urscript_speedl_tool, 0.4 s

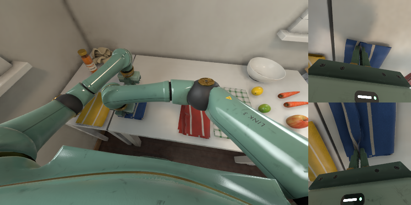R -148 504 235, -4 99 17, 98 6 -16, 7. L -126 505 393, 7 100 -4, 98 -7 -17, 5. Base. Head 8 60. Camera 527, 0 87 50, 100 0 0

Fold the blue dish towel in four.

speedl(in_tool([0.000, -0.004, 0.000, 0.00, 0.00, 0.00]), a=5) # right
rq_move(240) # right
speedl(in_tool([-0.001, -0.002, 0.001, 0.00, 0.00, 0.00]), a=5) # left
rq_move(251) # left
set_base([0.000, 0.000, 0.000])
set_head([0.00, 0.00])
